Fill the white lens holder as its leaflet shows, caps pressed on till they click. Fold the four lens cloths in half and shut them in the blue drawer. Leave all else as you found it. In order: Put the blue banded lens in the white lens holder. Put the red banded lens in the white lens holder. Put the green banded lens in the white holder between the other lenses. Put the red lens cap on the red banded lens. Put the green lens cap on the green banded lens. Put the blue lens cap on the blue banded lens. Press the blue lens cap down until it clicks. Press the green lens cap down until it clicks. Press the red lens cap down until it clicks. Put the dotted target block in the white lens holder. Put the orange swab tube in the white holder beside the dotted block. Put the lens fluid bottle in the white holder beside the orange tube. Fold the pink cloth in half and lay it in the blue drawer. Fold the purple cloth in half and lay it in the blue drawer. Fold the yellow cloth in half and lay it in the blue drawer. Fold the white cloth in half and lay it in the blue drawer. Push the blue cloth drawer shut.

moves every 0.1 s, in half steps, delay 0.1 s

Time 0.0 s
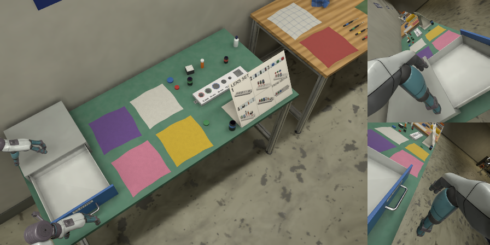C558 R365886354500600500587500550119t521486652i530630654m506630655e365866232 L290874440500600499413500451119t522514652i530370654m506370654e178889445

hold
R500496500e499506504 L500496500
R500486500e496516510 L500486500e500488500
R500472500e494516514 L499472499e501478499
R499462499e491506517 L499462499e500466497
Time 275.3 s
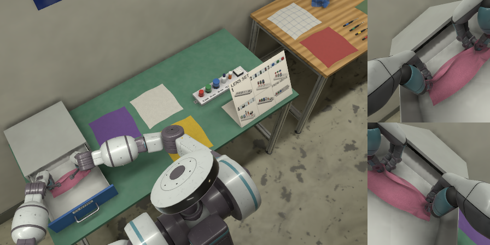C558 R341922446501600500431500572000t521550651i529568654m506566653e472868457 L303923419500600500544500410000t521449651i530432654m506435652e338843287

Rt500477502i500517501m500520502 Lt500524502i500484500m500484501
Rt500476502i500520501m500518501 Lt500524503i500480502m500485502
Rt500487501i500511501 Lt500513501i500489501m500490501
Ri500505500
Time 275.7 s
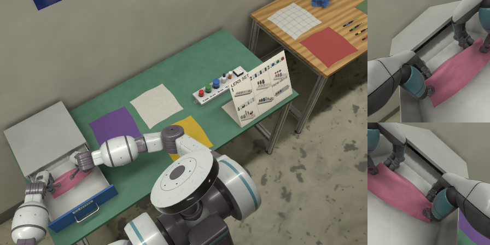C558 R341922446501600500431500572034t521531653i530584655m506585654e472868457 L303923420500600500544500410033t521469653i530416654m506417654e338843287

Li500499500
Lt500499500
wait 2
R500502500 L500502500
hold
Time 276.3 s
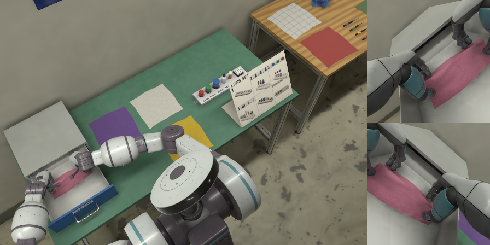C558 R341922446501600500431500572043t522526654i530589655m506590654e472868457 L303923420500600500544500410042t522473653i530411655m506411655e338843287

R500504500 L500502500t500501500
L499502498
R500504500 L499504498
hold
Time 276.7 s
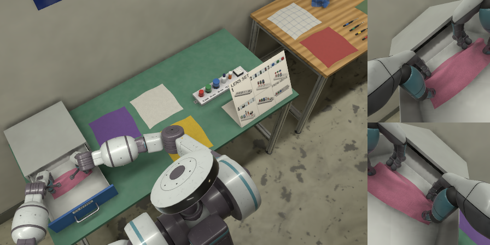C558 R341922446501600500431500572043t522526654i530589655m506590654e472868456 L303924419500600500544500410042t522473653i530411655m506411655e338843287

R500502500 L500502500
R500502500 L500502500
R500504500 L501504502
hold
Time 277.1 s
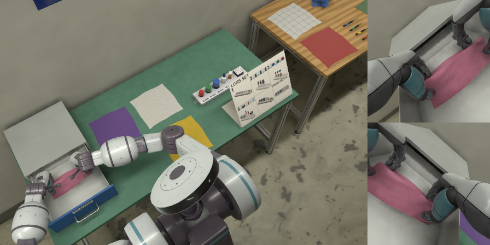C558 R341923446501600500431500572043t522526654i530589655m506590654e472869456 L303924419500600500544500410043t522473653i530411655m506411655e338843287

hold
hold
R502490496 L502488496
R505476493t500501499 L504476492
R505466491 L505466491
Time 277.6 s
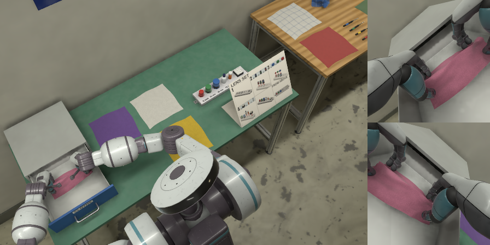C558 R341923446501600500431500572043t522526654i530589655m506590654e472869456 L303924419500600500544500410043t522474653i530411655m506411655e338843287

R508468491498500501500 L508468491
R507470489 L505470491
R507472492 L504472492
R501482494 L502482496
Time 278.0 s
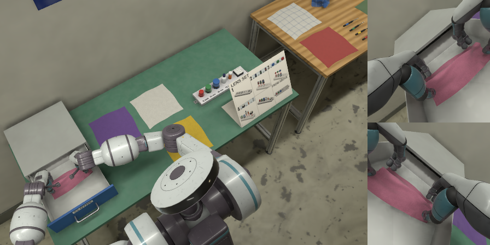C558 R342916444500600500431500572042t522527653i530589655m506590654e473867458 L304917417500600500544500410043t522474653i530411655m506411655e338840284

R500494497
hold
hold
R502500499500498500500i500499500m500499500 L505498496t500499500i500502500m500502500
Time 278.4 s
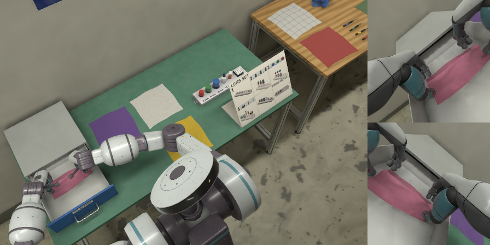C558 R343914443500600500431500572042t522527653i530589655m506590654e473867458 L304915417500600500544500410043t522474653i530411655m506411655e338839283

R505500496500496500500t500503500i500495500m500496500 L509498492t500495500i500505500m500505500
R511502494500494500500e509496508 L514500486498496501500t500494499i500503499m500502499
R514506491502494499500i500497500m500496500e513498510 L516504482498494501500t499500500i500501500m500501500
R514508491502492499500t499500500i500499500m500500501 L518506481500494500500t500499500i500501500m500501500
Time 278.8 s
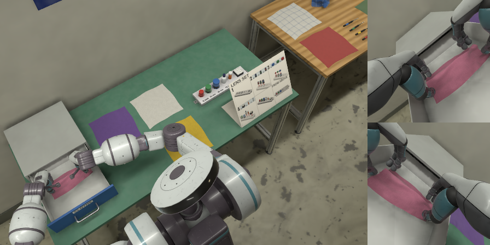C558 R344914442500600500429500570037t522529653i530585655m506587654e474867459 L306915415500600500545500410035t522470653i530414654m506414654e339839281

R511512491500492500500t500507499i500495499m500498500 L519508482500494500500t500494499i500505499m500503499
R505510496t500501501i501500500m500499500 L513506487500494500500t500500501i500500501m500501500
R502514499t500502500i500498499m500498499 L505508493500494500500t500499500i500501500m500501500
R500516500t500498501i500503501m500501500 L502514499t501493499i500504500m500503500
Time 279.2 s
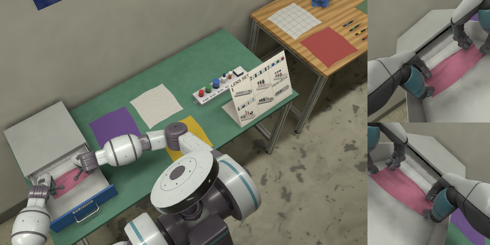C558 R346916441500600500426500567030t522533652i530582654m506585654e476867460 L310916412499600500549500413030t522466653i530417654m506416654e339838278

R498520501m500501500 L500520500t500501500i501500500m500500501
R497520503 L498524501i500499500m500499500
R497520503 L498526501t499505501
R500514503 L500520503
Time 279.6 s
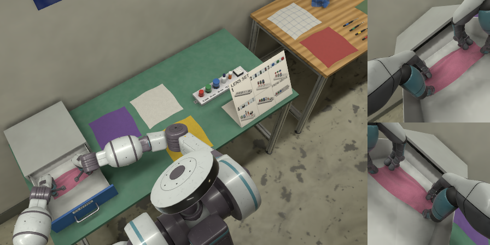C558 R346919441500600500426500567034t522531653i530585655m506585654e476869459 L310920412500600500550500413030t522467653i530417654m506416655e340839278

R500508503 L500512503i500499500
L500504503
hold
hold
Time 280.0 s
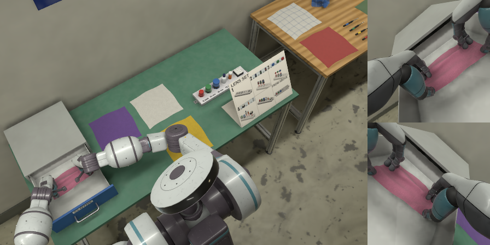C558 R345922442500600500426500567034t522531653i530585655m506585654e477870459 L310923412500600500550500413034t521469653i530415654m506415654e340840279

L500502500
R500504500 L500504500
R500506500 L500506500
R500508500 L500506500
R500506500 L500506500
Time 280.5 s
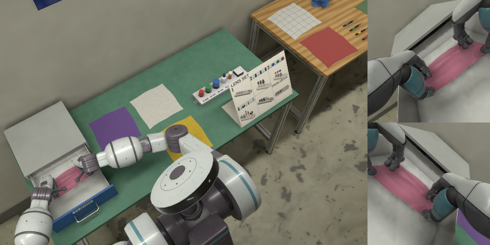C558 R345922442500600500426500567034t522531653i530585655m506585654e477871459 L309923412500600500550500413034t521469653i530415654m506415654e340841279

R500508500 L500508500
R500508500 L500508500
R502508499 L500508500
R502510499 L500508500
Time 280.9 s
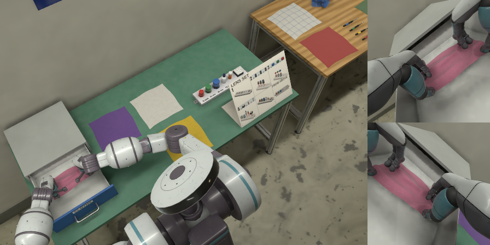C558 R345923442500600500426499567034t522531653i530585655m506585654e477871458 L309924412500600500550500413034t521469653i530415654m506415654e340841280

R500508500
Ri500499499 Lt501500500
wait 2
Lm500500501
Rt500499500
Rt500501500m500499500 Lt501498500i500501500m500501500
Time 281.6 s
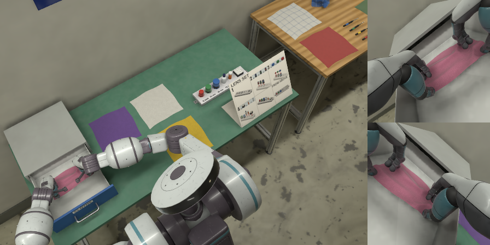C558 R345923441500600500426500567033t521532653i530584654m506585654e477871458 L310924412500600500550500413033t521469653i530415654m506416654e340841280

Rt500505500i500497500m500496500 Lt501495500i500504500m500504500
Lm500505500
Ri500497501m500496501 Lt501495500i500504500m500505500
Rt500504500i500497501m500496501 Lt500499500i500499500m501500500
R500510503i500496500m500497500 Lt501489498i500506499m500502499
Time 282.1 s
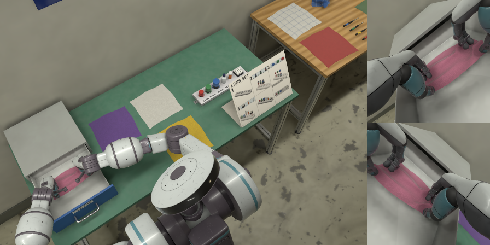C558 R345923441500600500426500567026t521535653i530581655m506581654e477871458 L310924412500600500550500413026t521466653i530419654m506421654e340841280

Rt501509498i500495499m500497499 Lt502480494i500512497m500505498
Rt502518495i500490497m500495498 L497506500t503475492i500515495m500507497
R500508503i500491497 Lt502484495i500510497m500506498
Rt500508498i500496499 L497504500t500496499i500503499m500503500
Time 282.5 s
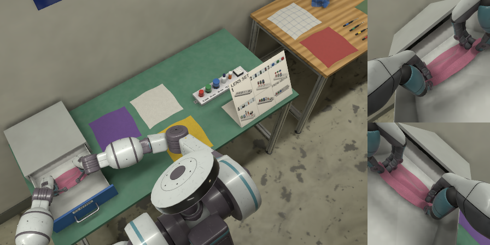C558 R345924441499600500426499567007t523547651i530573653m506575653e477871458 L310925412500600500550500413002t523449649i530429652m506425652e340841280

Rt499498501i500501501m500500501 L500506500t500499500i500502500m500501501
R502506499t499496502i500502501 Lt499501501i500501501
Rt499495502i500503501 Lt499503502i500499501m500500501
R500508500t499496502 Lt499504502i500498501
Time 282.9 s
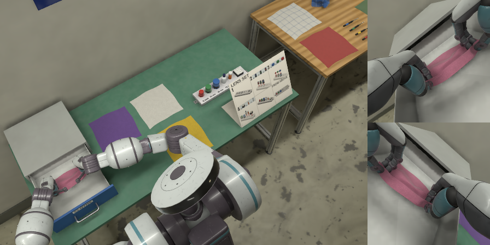C558 R345923441499600500426499567005t522548651i530572653m506574653e477871458 L310925412499600500550501413002t523450650i530429653m506426653e340841280

Rt499497501i500502501 Lt499504502
Rt499496501i500502501 Lt499504501i500498501
Lt499505501i500498501m500499501
Li500498501
Ri500502501 Lt500504501i500497501
Rt500497501m500501501 Lt500504501
Rt500499501i500501501m500500501 Lt500502501i500498501m500500501
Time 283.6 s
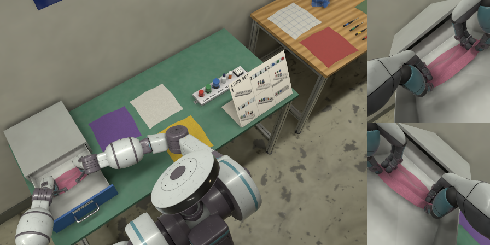C558 R345923441499600500426499567009t522545652i529573654m506574654e477871458 L310925412499600500550500413008t522455652i530427654m506427653e340841280

Rt501506498i500497499m500497499 Lt501494499i500504499m500502500
Rt502516495i500491497m500494498 Lt502485496i500509497m500505499
Rt502522491i500486495m501492497 Lt502479492i499513495m500507497
Rt502518493 Lt502482493i499511496m500506498
hold
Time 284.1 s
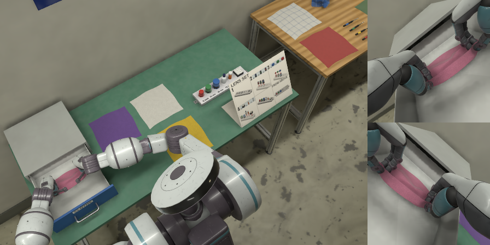C558 R345924441499600500426499567000t523550651i530570653m506570652e477872458 L310925412499600500550500413000t522450651i529430653m506429653e340841280

Li500512496
Rt501518493i499488496m500495498 Lm501506498
R500510503 Lt502482493
Li500513495m501506498
Rm500495498
Ri500487495 Lm500506497
hold
R501510502m500495498
R500506503 L498504501
R500498503 L498496501
R498486504t502519492 L498484504
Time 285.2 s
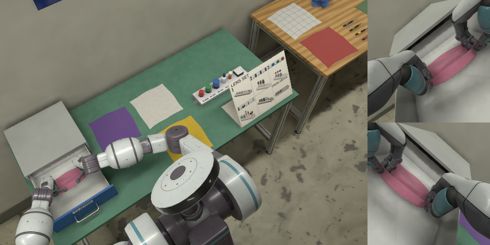C558 R345923441499600500426499567000t523550651i529570653m506569653e477872458 L310925412499600500550501413000t523450651i530430653m506430653e340841280

R497472505 L495470507499502498500
R494458505500502497500 L496458508
R494454505 L496452511
R494450505500502500500e489472509 L493450511500502500500
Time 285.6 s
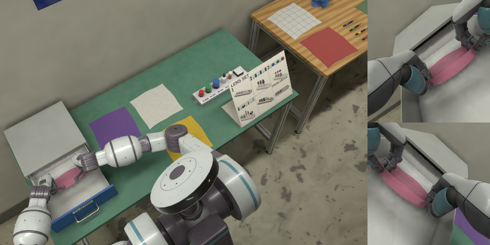C558 R345918442500600500426500567000t523550651i529570653m506569653e476869459 L309919413500600500549500413000t523450651i530430653m506431653e339840280

R495454507501504502500 L493452511501504502500
R495454507505504503500 L493452511505506503500
R494454505507504505500 L493454511505506503500
R494452505507504505500 L490454510507504505500
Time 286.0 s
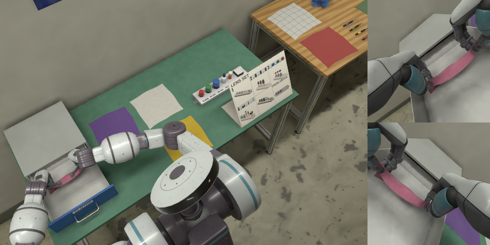C558 R343908444499600502427498569000t523550651i529570653m506569653e474864460 L307909416499600501547502412000t523450651i530430653m506431653e339838280

R494454505505506503500 L489454512507504505500
R494458505505506503500e489476506 L489458512505504503500
R495464504505504503500 L489466509505504503500
R497474503504502502500 L492476506
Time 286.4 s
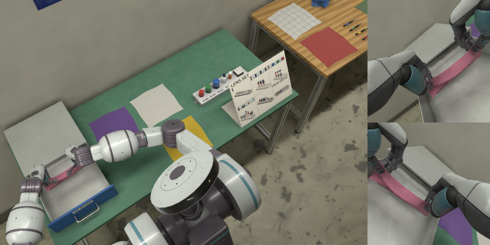C558 R342899445496600506430493571000t523550651i529570653m506569653e472860461 L305899418496600506544507410000t523450651i530430653m506431653e339836279

R497484503503502500500 L495484504
R498492501 L497494503501500502500
hold
hold
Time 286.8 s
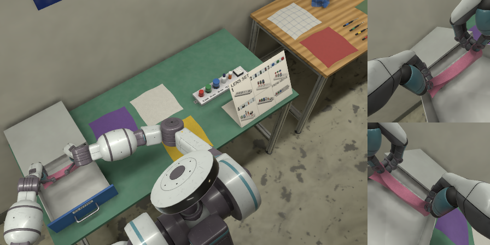C558 R342895445495600508431491572000t523550651i529570653m506569653e471858461 L304896419494600508543509410000t523450651i530430653m506431653e339835279

hold
hold
hold
L500500500
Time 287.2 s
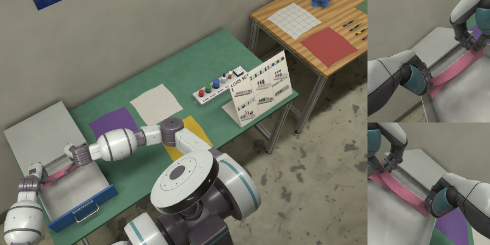C558 R342894445495600508431491572000t523550651i529570653m506569653e471858461 L304896419494600508543510410000t523450651i530430653m506431653e339835279

hold
R500500500501500502500
hold
hold
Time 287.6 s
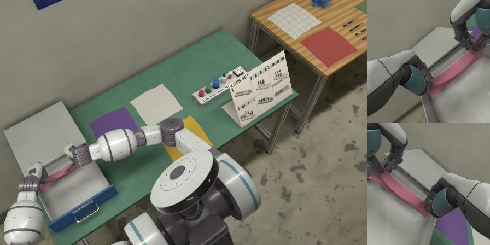C558 R342894445495600509431490572000t523550651i529570653m506569653e471858462 L304896419494600508543510410000t523450651i530430653m506431653e339835279

hold
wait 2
R497504503 L498502504
R493508508503500503500 L495506507504502502500e498494504
R490514513507500505500 L490514513508502504500e500500503
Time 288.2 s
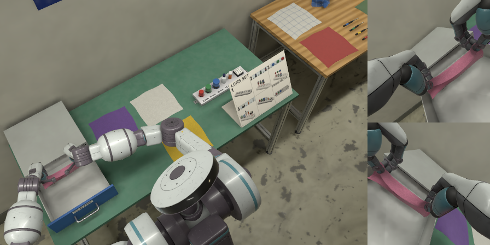C558 R341895446495599509431490572000t523550651i529570653m506569653e471858461 L304896420494599508543510410000t523450651i530430653m506431653e339835279

R488518517508500507500 L485520517509500505500
R486524514509498508500 L488526517511500507500
R489528512513498510500 L490526513512500508500
R495526504513500510500 L497526505512500508500
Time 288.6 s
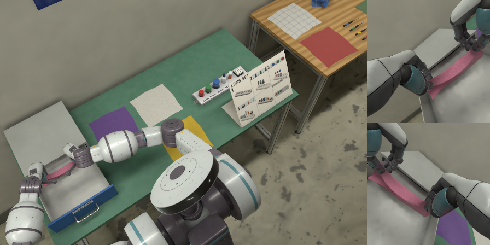C558 R338899449490598515432482571000t523550651i529570653m506569653e472860461 L301900423490598515541518411000t523450651i530430653m506431653e339837280

R502524496509500508500 L502522499511500507500
R510524487507500505500 L510522487507500505500
R515522480e510512500 L515522477505500503500
R520522474503500503500e510512500 L519522472505500503500
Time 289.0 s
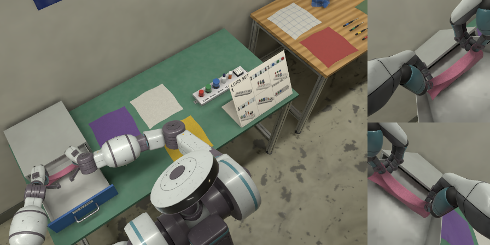C558 R339904448485596521433474569000t523550651i529570653m506569653e474864460 L302905422486597521541525412000t523450651i530430653m506431653e340838278

R520520471503500503500 L520520471
R520518471 L521518472
R519514472503500500500 L519516472501500502500
R519512472 L519514472
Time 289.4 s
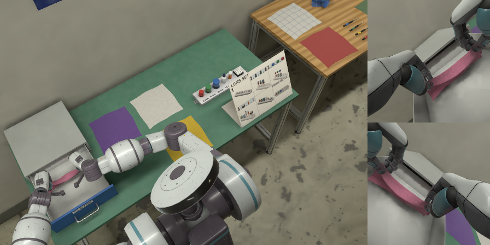C558 R343908442483596523433472569000t523550651i529570653m506569653e476867460 L306909417484596523540527413000t523450651i530430653m506431653e341837272

R520514471 L519512472503500500500
R519512472e504510499 L519510472
R519512472501500502500e504508499 L519512472
R519512472e503508497 L519512472
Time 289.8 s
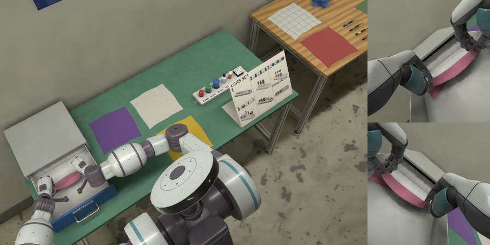C558 R347910437483596524433471569000t523550651i529570653m506569653e477870459 L310911411484596524540529413000t523450651i530430653m506431653e343835266

R519510472 L520510474
R517510476 L518512475
R514508479 L514508479
R510506484 L510508484
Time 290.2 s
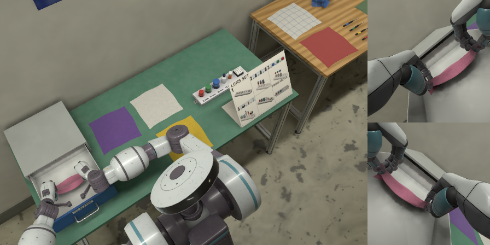C558 R351912431482595524434470568000t523550651i529570653m506569653e479872459 L313913405484596524540529413000t523450651i530430653m506431653e345832262

R507504489 L507504489
hold
R502502499
hold
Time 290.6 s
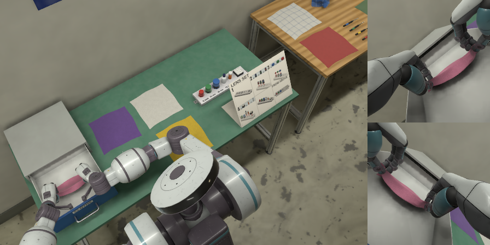C558 R352913429482595524433470568000t523550651i529570653m506569653e479873458 L315914403484596524540529413000t523450651i530430653m506431653e345831260

hold
R502500496499500498500 L505500496
R507500492 L508500491
R512500483497500497500 L510502484497500500500
R515502477496502495500 L514504479496500498500
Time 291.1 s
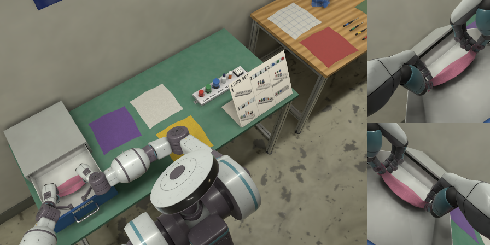C558 R352913429483596524433471569000t523550651i529570653m506569653e479874458 L315914403484596524540529413000t523450651i530430653m506431653e346830259

R517504476493502495500e497504497 L517506476495500497500
R517508476493500495500e502504499 L518506475495500497500
R517510476495500497500e502506496 L517508476495500497500
R515510477495500497500 L516510479493500495500
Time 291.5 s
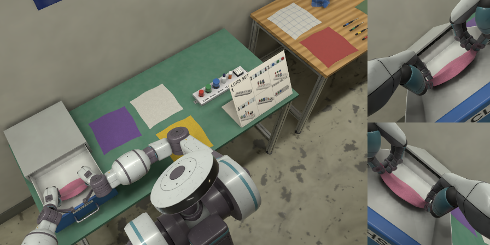C558 R356914424486597520433476570000t523550651i529570653m506569653e479875457 L319915398486597521541525412000t523450651i530430653m506431653e346827257

R512510483496500495500 L512512483
R507508489496500495500 L507508489496500498500
hold
hold
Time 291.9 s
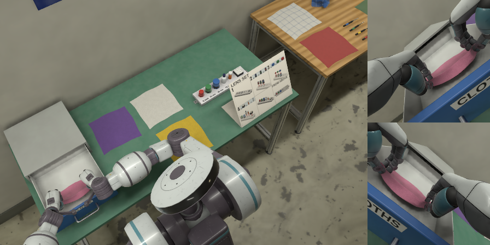C558 R359916420489598517432480571000t523550651i529570653m506569653e480877456 L321917394488598518541521411000t523450651i530430653m506431653e347826255

R500500500 L500500500
hold
L499502498
R498504501 L498506501
R498510504500500503500 L497510503
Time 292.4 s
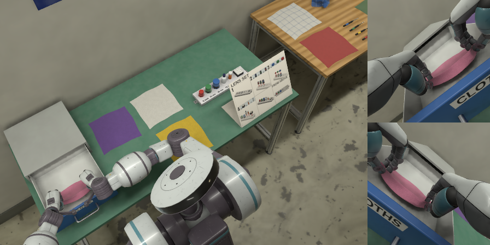C558 R359916420489598517432480571000t523550651i529570653m506569653e479877456 L321918394488598517541521411000t523450651i530430653m506431653e347826255

R498514504 L497512503
R498512504 L497512503
R498506501
hold
